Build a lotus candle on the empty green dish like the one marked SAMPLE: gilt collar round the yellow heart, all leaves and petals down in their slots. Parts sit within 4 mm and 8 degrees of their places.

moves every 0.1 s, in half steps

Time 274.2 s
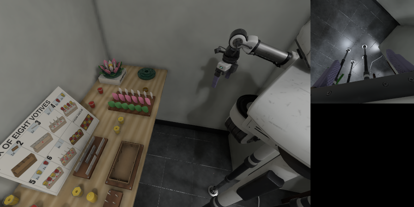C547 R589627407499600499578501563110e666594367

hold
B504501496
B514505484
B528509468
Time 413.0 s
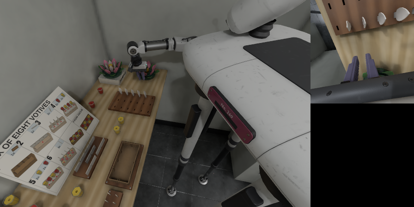C547 R479662454517599501403516518018e559603465

R514530393e490508500
R513536416500500498500
R511538445
R508536472
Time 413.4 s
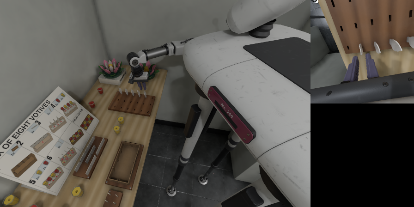C547 R482668439518598502403517518018e557605465

R504524491
R502510498500500500500
hold
hold
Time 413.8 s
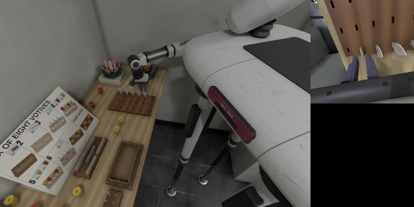C547 R482672438518598502403517518018e558607465

hold
R502512502
R504522501
R506528501
R506528501e504506501
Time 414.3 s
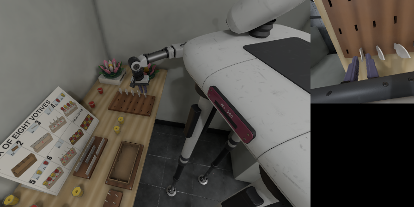C547 R483675438518598502403517518018e558609466

R504524501
R504518501500500500482
R502510502
hold
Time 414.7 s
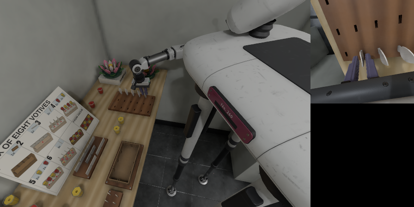C547 R484679438518598502403517518017e559610466

hold
R500500500
hold
R500498500
R500486500
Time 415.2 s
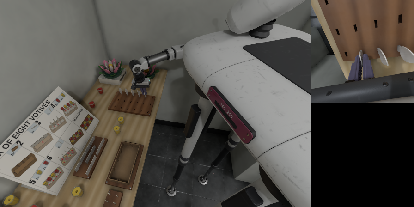C547 R484679438518598502403517518006e559610466

R500468502
R500452518
R498444539
R498438568500510500500e514470497
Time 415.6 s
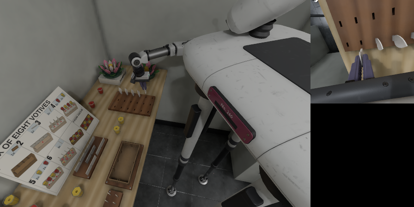C547 R484669444518598501403517519006e560607466

R497438593500522500500e516468497
R496440609502538502500e516470497
R496444617503550504500e509474496
R495448622503558504500e499480496
